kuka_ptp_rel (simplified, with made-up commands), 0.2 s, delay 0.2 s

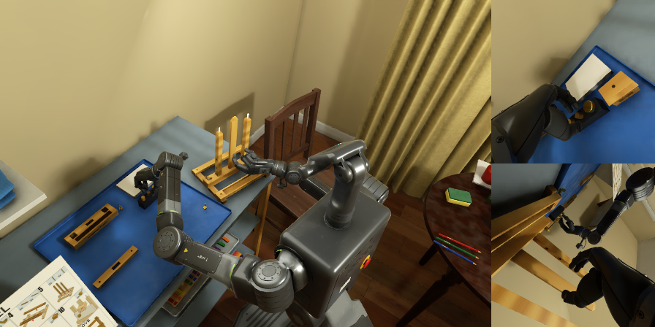R joints 9 27 -13 126 43 -25 -104, 519 -154 168, 99 -6 11, 6 100 0, 46, tips 15 16 124, 23 77 125, 7 77 125, -10 40 66, -22 40 59. L joints 74 17 -61 62 26 -84 45, 681 182 66, -5 22 -97, -98 -21 0, 24, tips 15 -27 124, 24 -66 125, 6 -66 125, -10 -40 66, -21 -39 60. Torso joints 244. Base. Camera -148 578 1137, 46 -52 -72, -70 -71 7

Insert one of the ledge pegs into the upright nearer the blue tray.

R: GRIP(45.9)
L: PTP_REL {A1 0.01, A2 -0.01, A3 -0.01, A4 -0.05, A5 0.02, A6 0.03, A7 -0.01}
L: GRIP(22.1)
L: SET_thumb({thumb_x -0.1, thumb_y -1.6, thumb_z 0.0})
L: SET_index({index_x 0.4, index_y 3.3, index_z 0.2})
L: SET_middle({middle_x 0.0, middle_y 2.5, middle_z 0.0})
